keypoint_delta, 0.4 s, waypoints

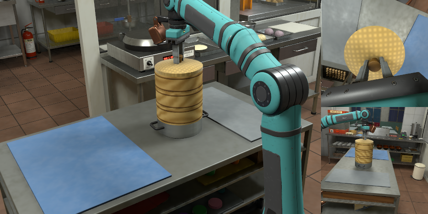R 50 440 1393, 0 100 0, -46 0 -89, 30. Base. Camera 736, -2 42 91, 100 4 0

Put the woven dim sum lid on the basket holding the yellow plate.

R500500500514500526486500473
